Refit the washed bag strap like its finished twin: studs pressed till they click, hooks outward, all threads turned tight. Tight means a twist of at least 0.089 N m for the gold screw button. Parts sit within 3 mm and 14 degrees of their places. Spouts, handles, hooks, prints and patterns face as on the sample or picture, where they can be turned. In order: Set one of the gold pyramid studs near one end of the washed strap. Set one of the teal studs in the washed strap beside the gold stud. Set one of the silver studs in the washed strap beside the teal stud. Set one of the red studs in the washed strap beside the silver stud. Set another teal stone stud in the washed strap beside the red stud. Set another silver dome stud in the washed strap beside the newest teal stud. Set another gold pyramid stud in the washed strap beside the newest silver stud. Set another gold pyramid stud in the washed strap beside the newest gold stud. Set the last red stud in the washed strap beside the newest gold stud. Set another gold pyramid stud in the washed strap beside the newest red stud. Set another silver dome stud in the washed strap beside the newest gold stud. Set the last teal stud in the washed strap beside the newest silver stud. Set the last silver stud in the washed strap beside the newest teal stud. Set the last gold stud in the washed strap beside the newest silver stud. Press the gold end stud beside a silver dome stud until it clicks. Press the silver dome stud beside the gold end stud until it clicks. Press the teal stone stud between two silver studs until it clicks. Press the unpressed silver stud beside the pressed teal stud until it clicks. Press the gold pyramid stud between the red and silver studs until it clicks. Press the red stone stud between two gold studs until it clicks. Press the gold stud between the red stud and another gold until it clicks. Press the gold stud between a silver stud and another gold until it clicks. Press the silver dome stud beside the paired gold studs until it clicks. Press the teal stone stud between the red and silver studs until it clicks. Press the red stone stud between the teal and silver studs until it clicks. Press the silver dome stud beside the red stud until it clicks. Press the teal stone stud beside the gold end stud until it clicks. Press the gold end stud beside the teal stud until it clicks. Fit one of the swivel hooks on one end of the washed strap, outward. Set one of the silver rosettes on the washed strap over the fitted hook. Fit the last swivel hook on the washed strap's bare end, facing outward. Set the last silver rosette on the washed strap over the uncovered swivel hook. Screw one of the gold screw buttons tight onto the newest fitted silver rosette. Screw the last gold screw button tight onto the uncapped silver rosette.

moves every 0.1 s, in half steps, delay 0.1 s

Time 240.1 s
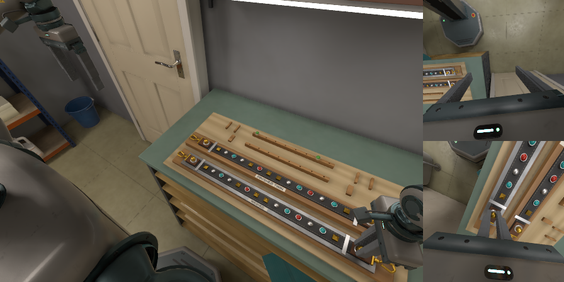C548 R591653288500600500548500588015e588573203 L396584399500600500414500551128e318551387

R500500493500648500500
R500500493498650501500
R499502491498650501500
R499502491498650501500
R498502492498650501500
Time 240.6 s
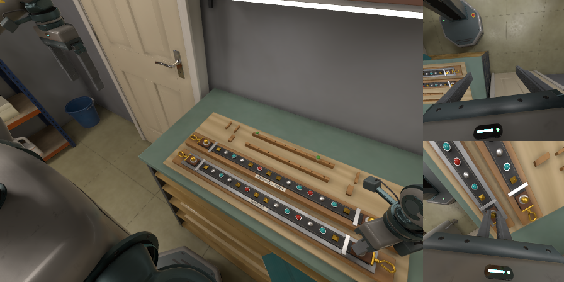C548 R591653288500600501599500514015e588573203 L396584399500600500414500551128e318551387

R497504490498650501500
R497504490498650501500
R495504491499648503500
R495504491499648503500
R493504492499648503500e503500501
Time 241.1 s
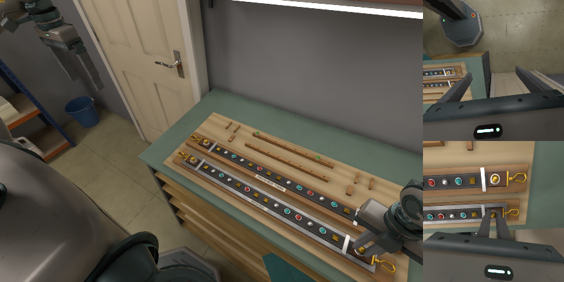C548 R592653288501600500553500415015e589574203 L396584399500600500414500551128e318551387

R493504492499650503500e501494502 Le503498501
R493504492501650502500
R491504493501650502500
R492504495501648502500
R492504495501640502500
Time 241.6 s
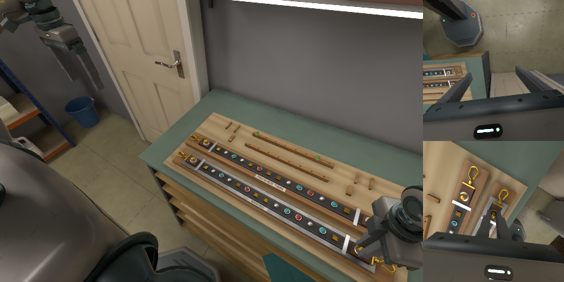C548 R592653287501600500463500407015e588573203 L396584399500600500414500551128e318550387

R493504497501602502500
R493504497501558502500
hold
hold
hold
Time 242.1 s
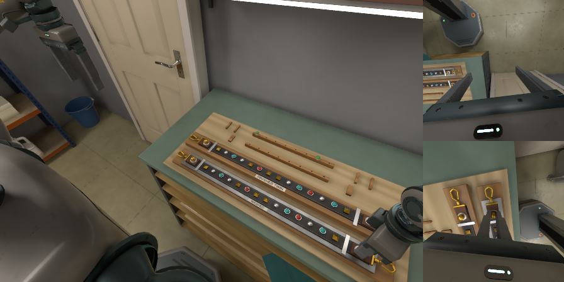C548 R592653287501600500419501441015e588573203 L396584399500600500414500551128e318550387

hold
R495502499499452503510
R495502499498406501508
R497498499500368500500
R499496498500356500500
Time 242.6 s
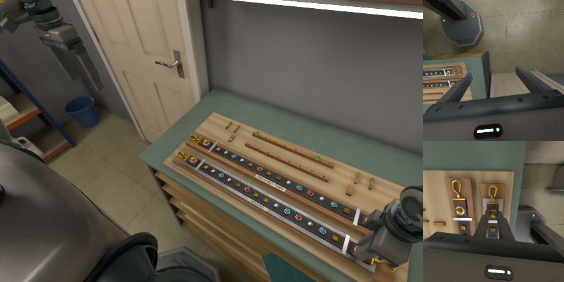C548 R591653287500600499440500420023e589573203 L396584399500600500414500551128e318550387

R499494498500354500500
R499494498500354500500
R499496498501356502500
R499498498501360502500
R499498498500362500500
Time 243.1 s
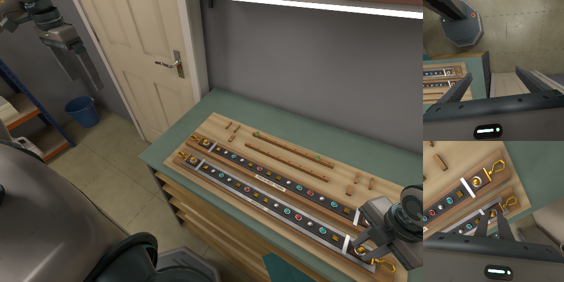C548 R591653287500600500545500411023e588573203 L396584399500600500414500551128e318550387

R499498498502364499500
R497498499502364499500
R499498498500366500500
R499498498500366500500
R499498498500366500500
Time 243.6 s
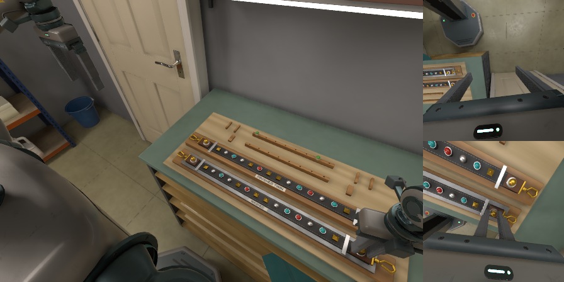C548 R591653287500600500599500485023e588573203 L396584399500600500414500551128e318550387

R499498498500364500500
R497498499500364500500
R497498499500364500500
R497500499500366500500
R499500498500366500500
